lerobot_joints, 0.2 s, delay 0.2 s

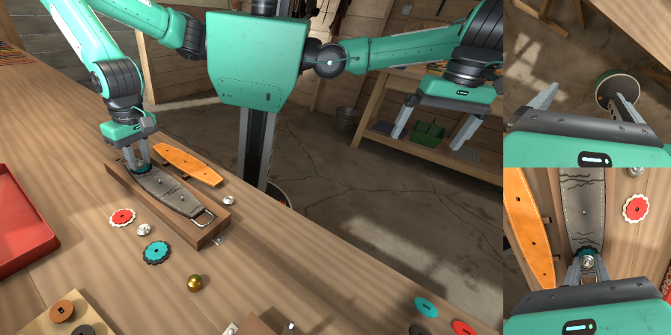R joints 121 33 -131 109 -71 62 168, 546 -170 64, 0 0 -100, 96 -28 0, 27. L joints 6 106 8 118 110 -94 29, 414 475 216, 0 0 -100, 0 -100 0, 110. Torso joints 569. Base. Camera 938 207 430, -78 -16 -60, -27 96 8
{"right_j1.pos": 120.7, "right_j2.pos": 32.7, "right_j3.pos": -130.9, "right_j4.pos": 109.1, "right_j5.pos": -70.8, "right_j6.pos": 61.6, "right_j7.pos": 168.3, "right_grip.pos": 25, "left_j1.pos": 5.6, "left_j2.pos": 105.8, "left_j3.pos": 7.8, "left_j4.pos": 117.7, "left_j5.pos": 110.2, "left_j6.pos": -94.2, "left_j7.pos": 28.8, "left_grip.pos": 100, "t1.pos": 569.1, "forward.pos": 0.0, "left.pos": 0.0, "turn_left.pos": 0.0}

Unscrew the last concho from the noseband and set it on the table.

{"right_j1.pos": 119.7, "right_j2.pos": 33.5, "right_j3.pos": -129.3, "right_j4.pos": 109.3, "right_j5.pos": -71.7, "right_j6.pos": 62.8, "right_j7.pos": 157.0, "right_grip.pos": 0, "left_j1.pos": 5.6, "left_j2.pos": 105.8, "left_j3.pos": 7.8, "left_j4.pos": 117.8, "left_j5.pos": 110.3, "left_j6.pos": -94.2, "left_j7.pos": 28.9, "left_grip.pos": 100, "t1.pos": 569.1, "forward.pos": 0.2, "left.pos": 0.1, "turn_left.pos": 0.0}
